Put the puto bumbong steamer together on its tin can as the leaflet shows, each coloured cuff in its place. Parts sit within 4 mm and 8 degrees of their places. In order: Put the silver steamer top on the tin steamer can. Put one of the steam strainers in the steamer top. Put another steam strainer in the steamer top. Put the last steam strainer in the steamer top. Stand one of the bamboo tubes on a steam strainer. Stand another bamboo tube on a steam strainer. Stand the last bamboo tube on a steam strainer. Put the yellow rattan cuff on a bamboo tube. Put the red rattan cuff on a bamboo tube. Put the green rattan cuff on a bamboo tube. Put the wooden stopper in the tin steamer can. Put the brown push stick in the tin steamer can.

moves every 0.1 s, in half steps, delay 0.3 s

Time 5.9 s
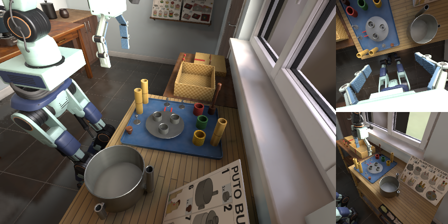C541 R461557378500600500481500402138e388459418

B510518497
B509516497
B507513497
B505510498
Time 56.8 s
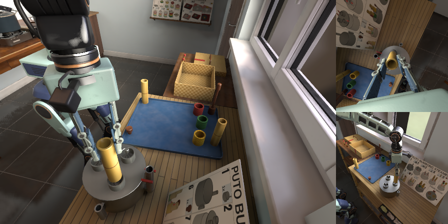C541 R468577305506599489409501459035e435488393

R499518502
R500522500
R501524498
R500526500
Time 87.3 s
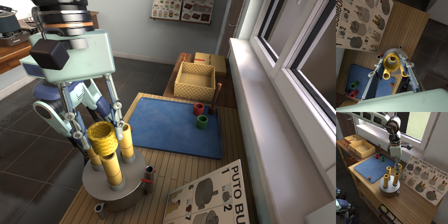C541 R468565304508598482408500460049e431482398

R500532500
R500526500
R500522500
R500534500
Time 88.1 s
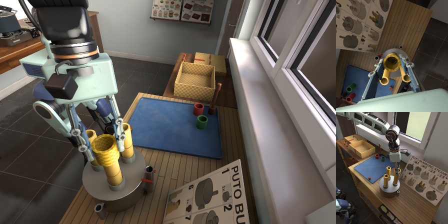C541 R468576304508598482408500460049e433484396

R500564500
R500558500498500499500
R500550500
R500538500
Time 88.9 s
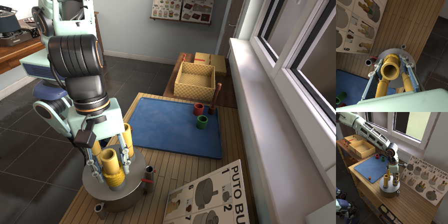C541 R468601304509598482408500460049e437492391

R500504500502500501514
hold
R500502500
hold
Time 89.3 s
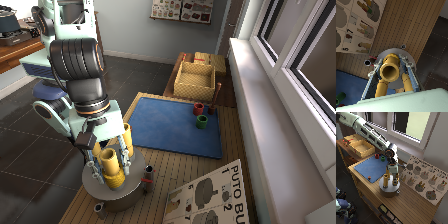C541 R468601304509598481408500460049e437492391

R500484500e503494510
R500458500
R502426501
R498402499
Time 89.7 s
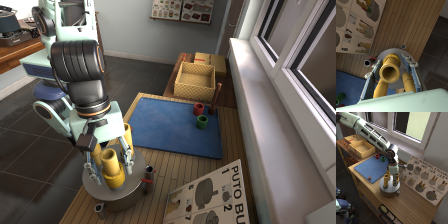C541 R468602305508598482408500460063e438492391

R502392504
R507390513500498500500
R520402530500496500500
R535420550500492500500
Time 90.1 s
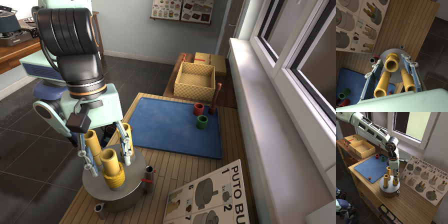C541 R468588304508598482408500460063e436487394

R549452570499486502500
R558484582499482502500
R563510589500478500500
R563526589500476500500
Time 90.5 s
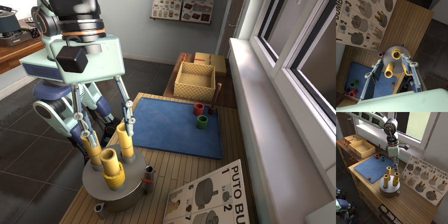C541 R472567311510598482410501457063e432479402

R560538589500474500503e510494540
R559542588501474498500
R557544584501474498500
R557544584500472500500
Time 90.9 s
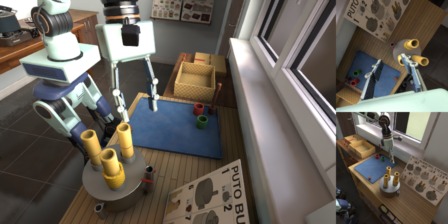C541 R485567329512598482418500443063e432475412

R557544584498472499500
R559546588500470497500
R557546584501470498500
R557544584501470498500
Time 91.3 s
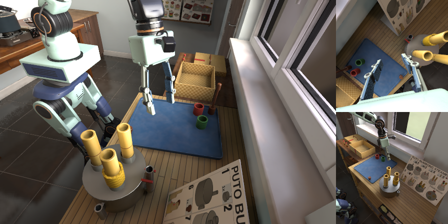C541 R498576347516598485431500428066e434475419

R557544584500472497500
R557544587500472497500
R558546585501472498500
R558546585501472498500
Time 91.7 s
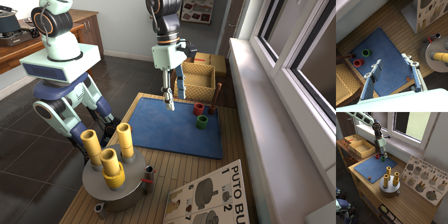C541 R511586366520597488449500414066e438477423

R557544584500474497500
R557544587500476497500
R557546584500478497500e538536526
R558548585501478498500
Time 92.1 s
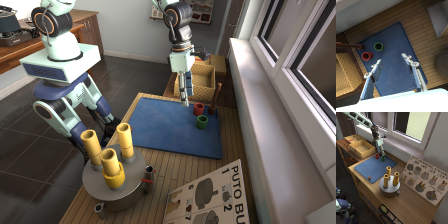C541 R524596384522597493468500405066e444481426

R556550581501480498500
R551550574498484499500
R542550560500490497500
R527546541500494497500
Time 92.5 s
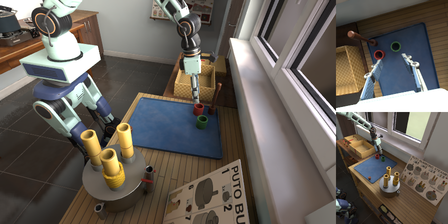C541 R536607403524597497485500401066e452489432

R511540516
R504536505
R502528501
R498516499
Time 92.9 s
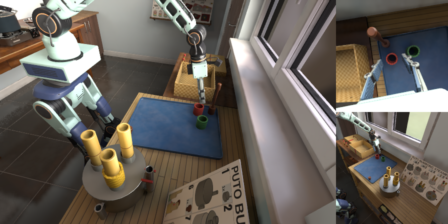C541 R546617415525597498494500400066e459498436

hold
R501500498
hold
R500500500
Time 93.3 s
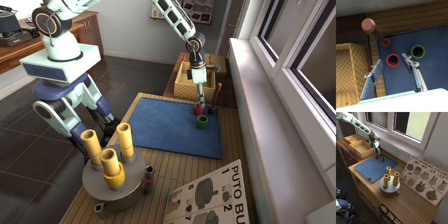C541 R546623416525597498494500400066e462502436

hold
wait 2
R498516499
R497532500500498500500
R497542500
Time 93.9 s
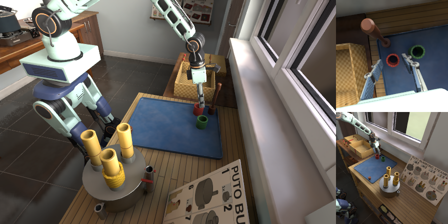C541 R546623416525597498494500400066e462502436

R500542500
R500538500
R500532500
R500516500
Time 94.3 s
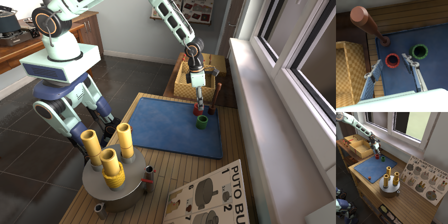C541 R546629416525597498495500400066e463505435

hold
hold
R500500500500500500460
R500500500502500501460
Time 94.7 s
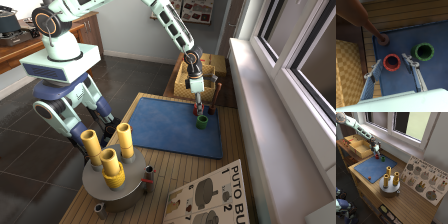C541 R546635416525597498495500400066e465509434

R500500500502500501460
R500500500500500500460
R500496500500500500490
R500478500500500500490
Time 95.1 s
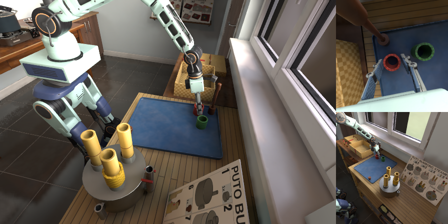C541 R546635416525597499495500400053e465509434

R500456500500500500490
R500442500
R500444500
R500466500
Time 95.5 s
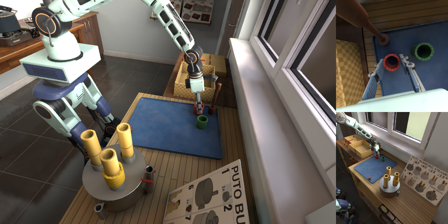C541 R546634416525597499495500400050e465508434

R500488500
hold
hold
R485486481500506500500
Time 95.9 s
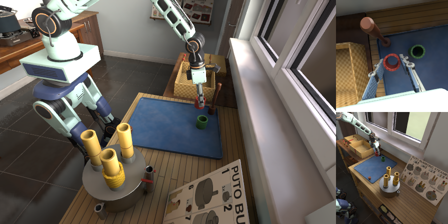C541 R545623416525597499495500400050e461501435

R469468459500512500500
R452452438500520500500
R443446429500528500500
R439444425500532500500
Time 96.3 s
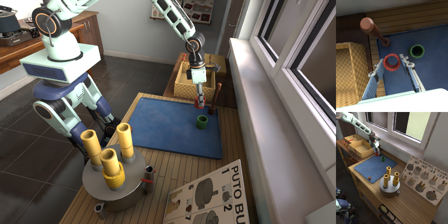C541 R544622415525597498493500400050e461500434

R438444423500534503500e463456502
R441446425500536503500
R445448430500538503500
R447450432499540502500
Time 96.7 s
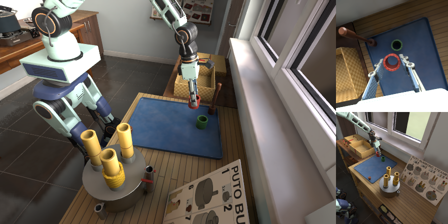C541 R533611400525596494474500403050e452489432

R448450433499540502500
R450454437499538502500
R450454437500538503500
R453454436499538502500
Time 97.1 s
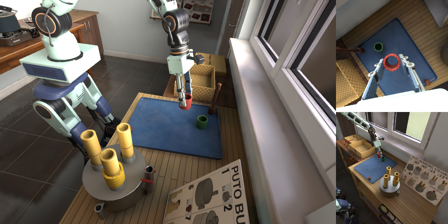C541 R520599384522597487448501415050e445481432

R453454436499538502500
R452454438499538502500
R450454437500538500500
R450454437500538500500
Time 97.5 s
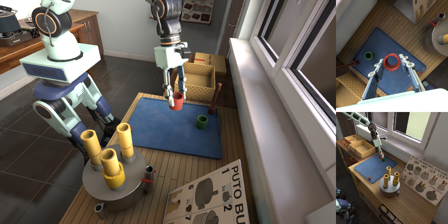C541 R509589371517597482426500433050e440477433

R449454436499538502500
R445452430499540502500
R443448426500540500500
R440448424500536500500e502504481
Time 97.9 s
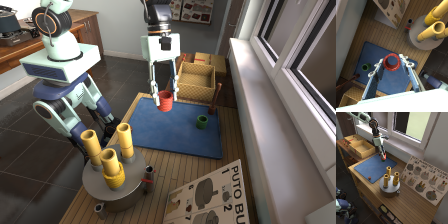C541 R498579357511597478410501457050e436474431

R437448424500534500500
R440452427499530502500
R445460430499526502500
R459482448500518500500
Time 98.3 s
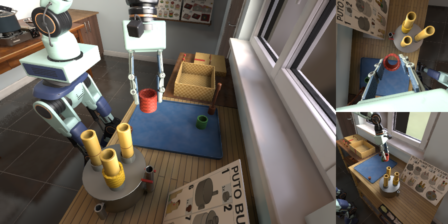C541 R485568342504597476401501485050e435474428

R476504469500508500500
R491524486
R498532496
R500522500500502500500
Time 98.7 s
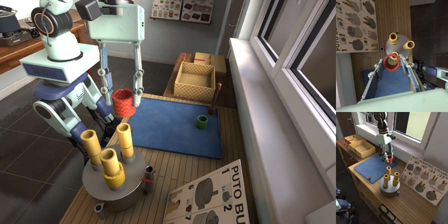C541 R474560328499597476400500504050e435475422

R500508500
R500502500500500500500
hold
hold
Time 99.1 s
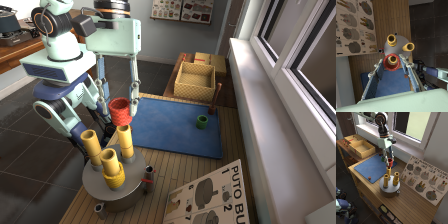C541 R472565326499597475400500506050e437477420

hold
R499516502
R498532503
R499538502497500500500
